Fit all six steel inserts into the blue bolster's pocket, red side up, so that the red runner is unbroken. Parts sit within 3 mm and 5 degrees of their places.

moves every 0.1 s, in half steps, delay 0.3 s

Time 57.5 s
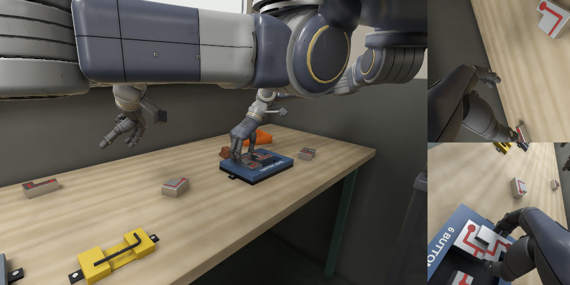C519 R527580448499600501424500435045t515515625i524575625m506575626r490543556l478542551e620515476 L436553401436577501470476408088t515505625i524401625m506402625r490460566l478461559e461497300

hold
hold
hold
R502494501
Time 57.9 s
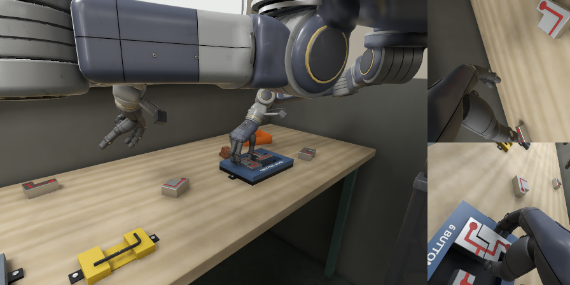C519 R526582448500600501424500435045t516515625i523575625m506575626r490543556l478542551e620516476 L435553401436577501470476408088t515505625i524401625m506402625r490460566l478461559e461497300

hold
hold
hold
R500502500t501523495i499489498m500488497
R500506497t500499500i500499500m500499500e493496502
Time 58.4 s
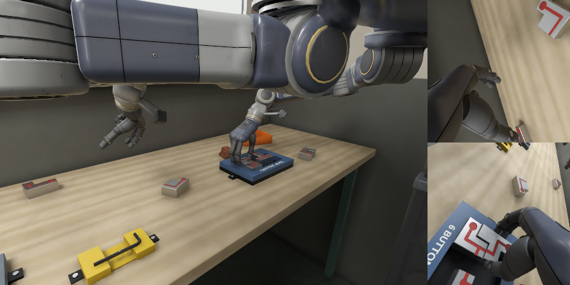C519 R526581448500600501424500435045t516515625i523575625m506575626r490543556l478542551e620516476 L435553401436577501470476408088t515505625i524401625m506402625r490460566l478461559e461497300

Rt500499500i500502500m500501500e493494502
Rt500498500i500503500m500503500
Rt500498500i500504500m500504500
R501498498t500495500i500508500m500508500r500499502l500499501
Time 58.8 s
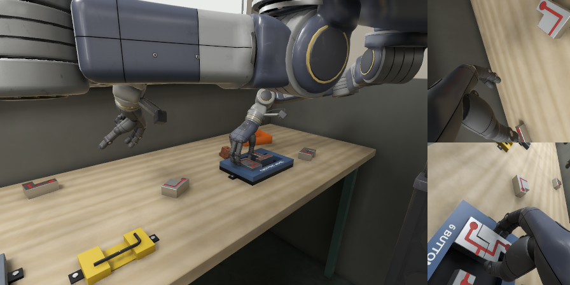C519 R526582448500600501424500435047t516513625i524575625m506575626r490543556l478542551e620516476 L435553401436577501470476408088t515505625i524401625m506402625r490460566l478461559e461497300

R501488498t499493499i500508500m500508499r501496504l501497503
R504478498t499497500i500505500r500499505l501498505
R513464503t499500500r500499503
R525456511500498500500t500498500i500505500m500505500r500501505l500500502
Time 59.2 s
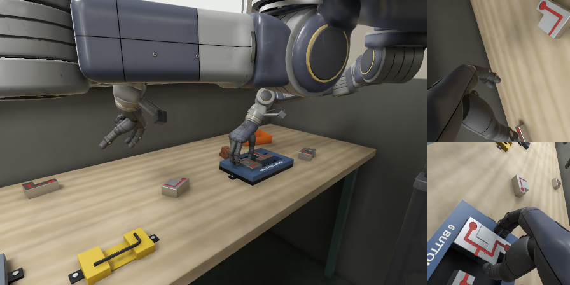C519 R526582448499600501424500435056t516509625i524580625m506580626r490543556l478542551e619515476 L435553401436577501470476408088t515505625i524401625m506402625r490460566l478461559e461497300

R549464523500496500500t500489500i500513500m500513500l500500503
R568478534500494500500t500487500i500514500m500514500e560490485
R583486542498492499500r500500502l500500503e571490479
R590492545498492499500e572498472
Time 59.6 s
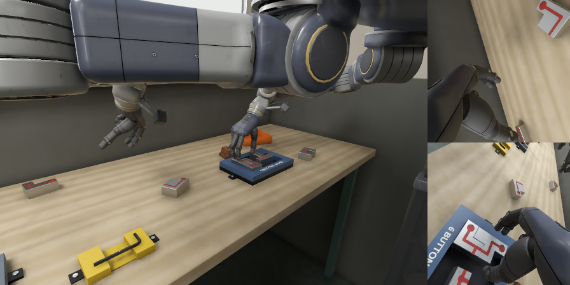C519 R528575450499600501424500435065t515506624i524586626m506586625r490541561l479539556e623512476 L435553401436577501470476408088t515505625i524401625m506402625r490460566l478461559e461496300

R592496547500492500500r500499501e567500468
R592498547500490500500r500499501l501500501e560500467
R592498547500490497500e554498467
R592500547500492497500e547494469
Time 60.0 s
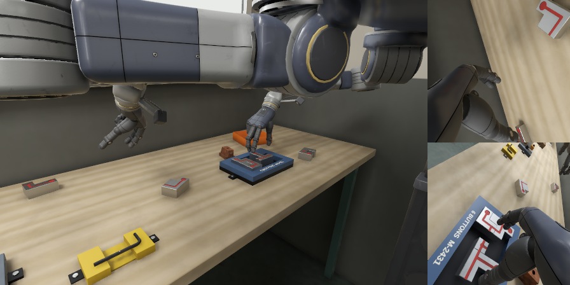C519 R545572459499600501428500431092t515493624i524600625m506600625r490541565l478539559e638511471 L435553401436577501470476408088t515505625i524401625m506402625r490460566l478461559e461497300

R592502547500492500500e542492470
R592502547500492500500e533494473
R590508545500492497500e528496477
R589512544500492497500e521496481
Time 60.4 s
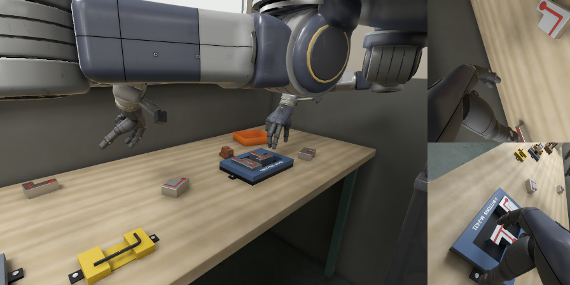C519 R568571471499600501433500426092t515493624i524600625m506600625r490540566l479539560e654510461 L435553401436577501470476408088t515505625i524401625m506402625r490460566l478461559e461497300

R586514544500492500500e516498485
R580514542500492500500e511498491
R559512529501494498500
R537506518501496498500
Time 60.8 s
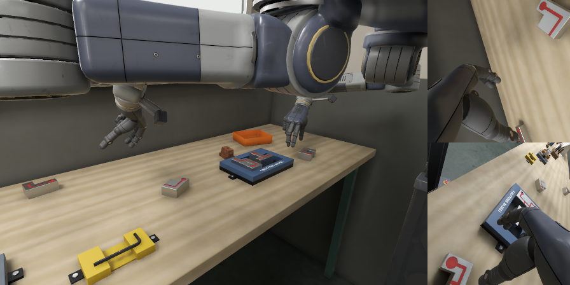C519 R585573480499600500437500422092t515493624i524600625m506600625r490540566l479539560e659509457 L436553401436577501470476408088t515505625i524401625m506402625r490460566l478461559e461497300

R518502507
hold
hold
hold
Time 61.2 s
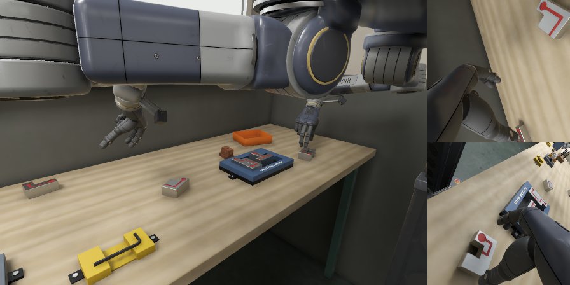C519 R599576487499600500441500419092t515493624i524600625m506600625r490540566l479539560e661509455 L436553401436577501470476408088t515505625i524401625m506402625r490460566l478461559e461497300

R501498498
R501500498
R500506500
R500514500
R500524497
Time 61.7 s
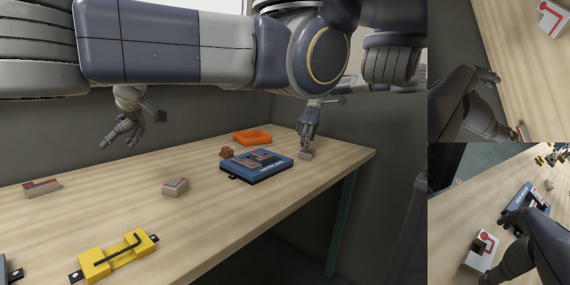C519 R599576487499600500441500419092t515493624i524600625m506600625r490540566l479539560e661509455 L436553401436577501470476408088t515505625i524401625m506402625r490460566l478461559e461497300

R500532497t500504500i500496500m500495500
R501532498t500505500i500495500
R501528498m500495500e490510505
R500522497t500504500i500496500m500495500
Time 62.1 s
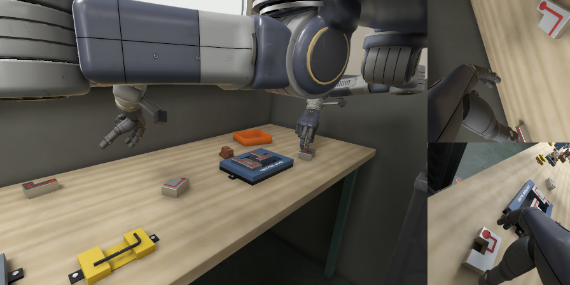C519 R599579487499600500441500419092t515493624i524600625m506600625r490540566l479539560e660511455 L436553401436577501470476408088t515505625i524401625m506402625r490460566l478461559e461497300

R501514498t500504500i500496500m500495500
R501506498t500505500i500496500m500495500
Rt500504500i500496500m500499500
Rt500499500i500501500
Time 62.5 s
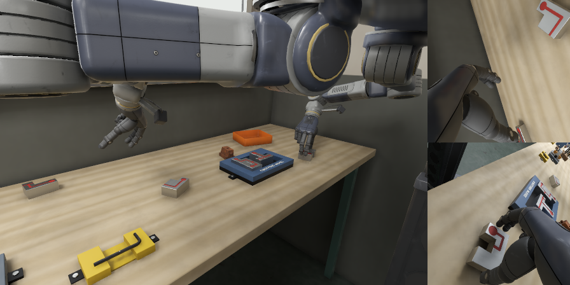C519 R599586487499600500441500419080t515499625i524594626m506593625r490540566l479539560e659515455 L436553401436577501470476408088t515505625i524401625m506402625r490460566l478461559e461496301

Rt500516501i500493501m500492500r500500499l500500499
Rt501533497i499484500m500483498r500500497l500500497
Rt503545492i499477499m500477496
Rr500500497l501500497
Ri498477499m499477496r500500497l501501497
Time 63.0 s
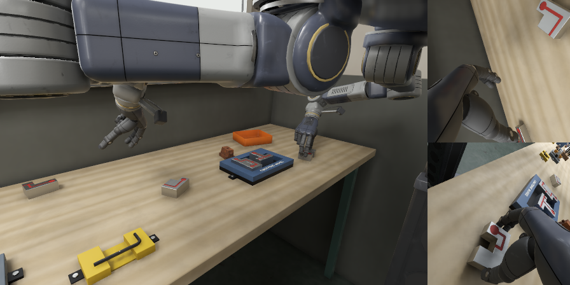C519 R599586487499600500441500419073t515503625i524592626m506591625r490540566l479539559e659515455 L436553401436577501470476408088t515505625i524401625m506402625r490460566l478461559e461496301

hold
Rr500500497l500500498
R500500497r500500497l500500498
hold
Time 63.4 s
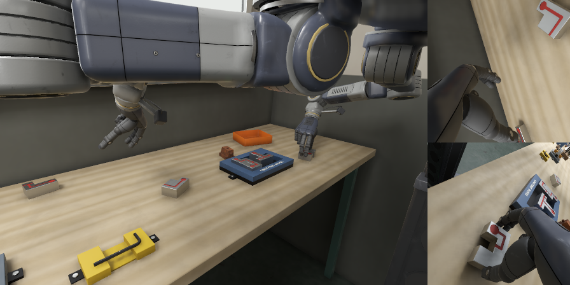C519 R599586487500600500441500419071t515505625i524591626m506591625r490540561l479540555e659515455 L435553401436577501470476408088t515505625i524401625m506402625r490460566l478461559e461496301

hold
R500488497498502499500r499501498l500501498
R500474497498506499500
R500452497500512500500
R498436496502516501500r500502499l500501499e520470488
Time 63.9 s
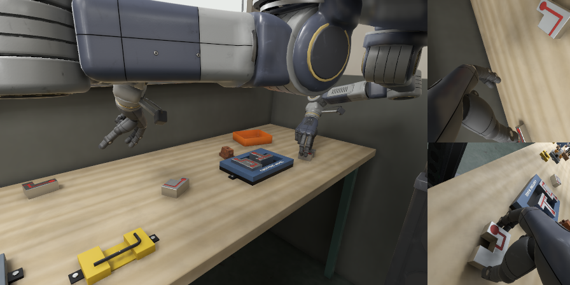C519 R599587487500600500441500419071t515505625i523591626m506591625r491540558l479540553e659515455 L436553401436577501470476408088t515505625i524401625m506402625r490460566l478461559e461496301

R489434491502522501500e520472486
R482446487500528500500e519478484
R473464485500534500500e518486482
R467476483500536500500e517496480
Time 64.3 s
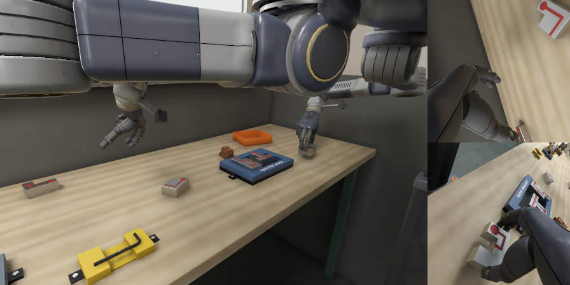C519 R599579487500600500435500424071t516505625i523591626m506591625r490541557l478541551e662511454 L436553401436576501470476408088t515505625i524401625m506402625r490460566l478461559e461496300

R467480480502536501500e515500479
R467480480502538501500t501543491e514496480
R467482480500538500500e516490482
R469484481500538500500e514488483
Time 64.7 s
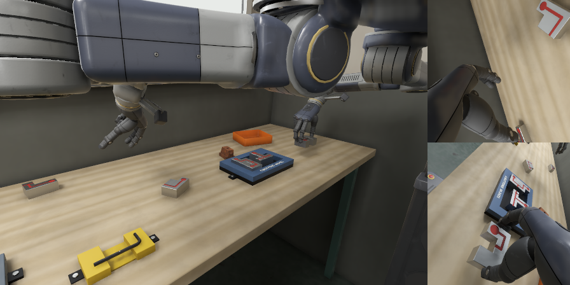C519 R593571484500600500418500442071t516505625i523591626m506591625r490543556l478542551e666508449 L436553401436577501470476408088t515505625i524401625m506402625r490460566l478461559e461497300

R469488481502538501500e510490485
R469492481502538501500e508488488
R467494480499536502500e505486494
R467494480500536500500e504480498
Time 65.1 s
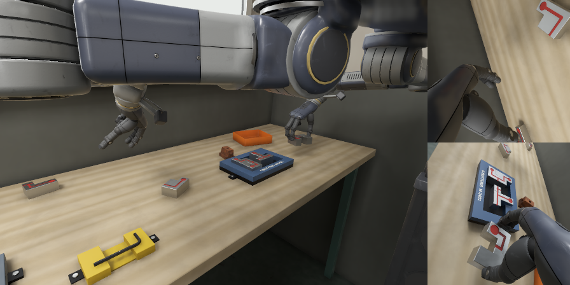C519 R586568481501600500405500468071t515505625i523591626m506591625r490543556l478542551e669507445 L436553401436577501470476408088t515505625i524401625m506402625r490460566l478461559e461497300

R469496481500538500500e500476503
R469494481502538501500e495466509
R467494480502538501500
R467494480500538500500
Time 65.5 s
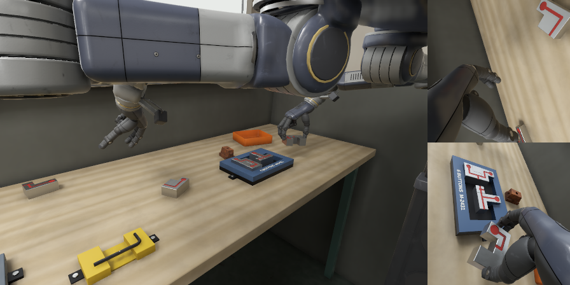C519 R579568477501600500400501496071t515505625i523591626m506591625r490543556l478542551e671504443 L436553401436577501470476408088t515505625i524401625m506402625r490460566l478461559e461497300

R469496481500538500500
R467498480500538500500
R466500481502538501500
R467502483502538501500
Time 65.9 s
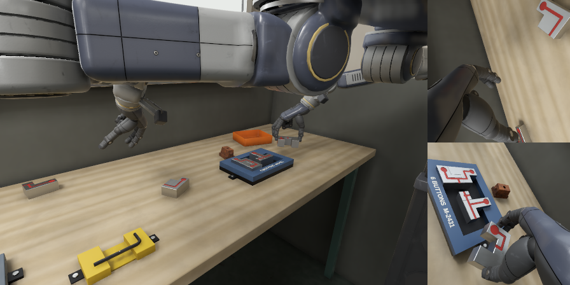C519 R572568473501600500403501524071t515505625i523591626m506591625r490543556l478542551e669496446 L436553401436577501470476408088t515505625i524401625m506402625r490460566l478461559e461496301

R469500484502538501500
R469502484500538500500
R470506485500536500500
R475508486502532501500
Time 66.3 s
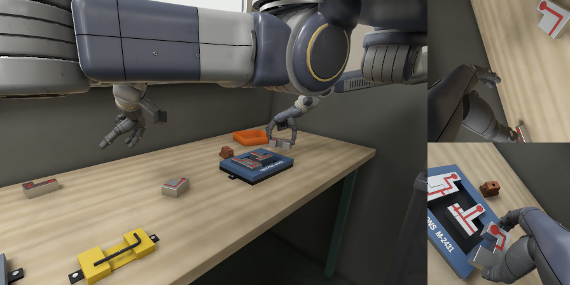C519 R564570469501600500415501553071t515505625i523591626m506591625r490543556l478542551e663508453 L435553401436577501470476408088t515505625i524401625m506402625r490460566l478461559e461496300

R484508489502522501500
R491504492500514500500
R498500496
hold
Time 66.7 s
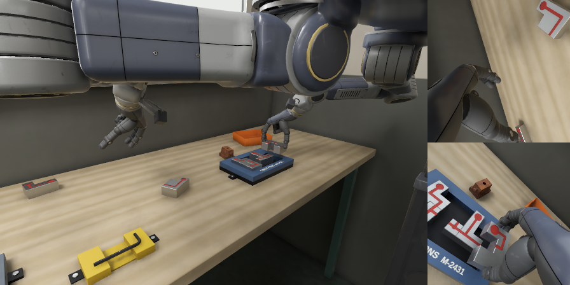C519 R558572466500600500430500571071t515505625i523591626m506591625r490543556l478542551e656519457 L435553401436577501470476408088t515505625i524401625m506402625r490460566l478461559e461496300

hold
hold
R498496499504500498500
R498498499507500498500
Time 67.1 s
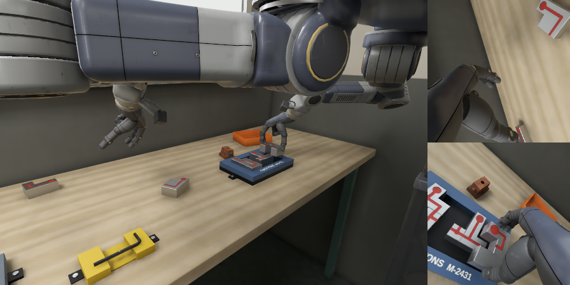C519 R557574465500600499435501576071t515505625i523591626m506591625r490543556l478542551e653522458 L435553401436577501470476408088t515505625i524401625m506402625r490460566l478461559e461496300

R500500497
R503500497501500498500
R503502497
R501506498
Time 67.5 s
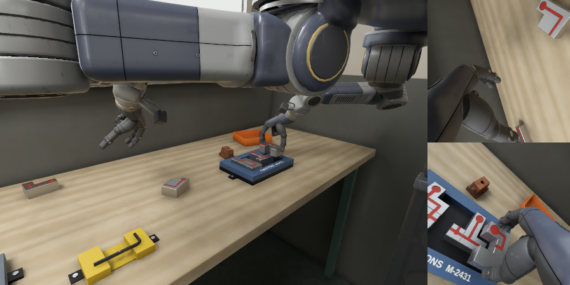C519 R556574466501600502435499576071t515505625i523591626m506591625r490543556l478542551e652523458 L435553401436577501470476408088t515505625i524401625m506402625r490460566l478461559e461496300

R500506497
R500502497
R500502497
R500504497
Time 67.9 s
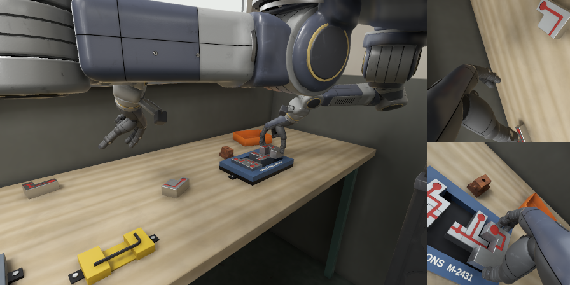C519 R556576465502600502435499576071t514504625i523590626m506591625r490543556l478542551e651524458 L435553401436577501470476408088t515505625i524401625m506402625r490460566l478461559e461496300

R501506498
R501506498
R501510498
R501512498
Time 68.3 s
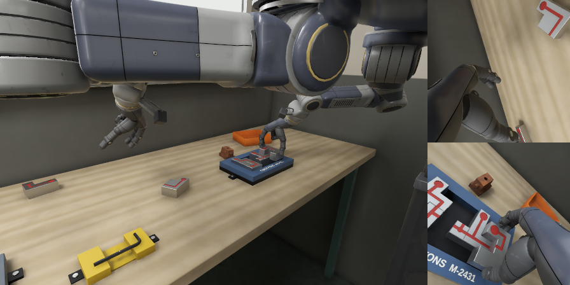C519 R556578465502600502435499576071t515504625i523591626m506591625r490543556l478542551e651526458 L435553401436577501470476408088t515505625i524401625m506402625r490460566l478461559e461496300

R503506500
R501500498
hold
hold
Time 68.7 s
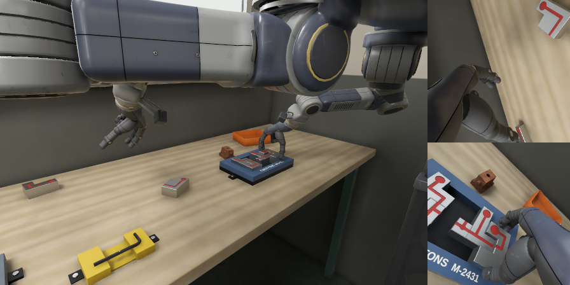C519 R556582465502600502435499576071t514504625i523591626m506591625r490543556l478542551e651527457 L435553401436577501470476408088t515505625i524401625m506402625r490460566l478461559e461496300

R503500500t502533496i500483500m500483498 L506500500500506497500
Rt500511500i500494500m500494500 L510504501500512494500t500496500i500504500m500504500
R501498498t500499500i500501500m500501500 L514508499499518492500t500489500i500511500m500511500
Rt500498500i499502500m500502500 L521512500499526489500t500490501i499505501m500505500l501500499
